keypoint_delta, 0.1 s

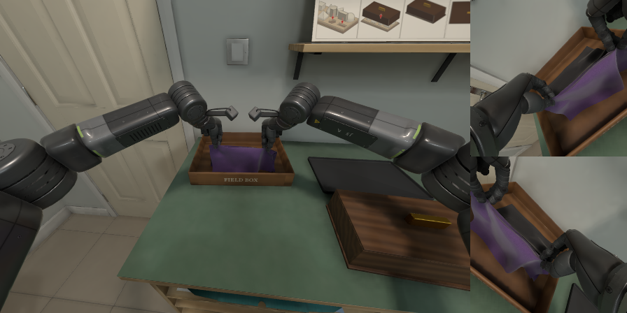R 116 302 482, 0 100 7, -19 -6 98, 0, tips 17 33 125, 26 47 125, 6 46 125, -10 43 56, -22 42 51. L -73 298 484, 0 100 7, -22 7 -97, 0, tips 17 -46 125, 24 -61 125, 9 -59 126, -10 -43 56, -22 -41 51. Base. Head 0 26. Camera 412, 0 59 81, 100 0 0

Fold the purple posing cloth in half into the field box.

R501512515500500498500501498t502532486i493488494m499486491r500500500l500500500 L501513515501500498501501498t502468484i497515494m496518490r500501500l501501500 B500500500
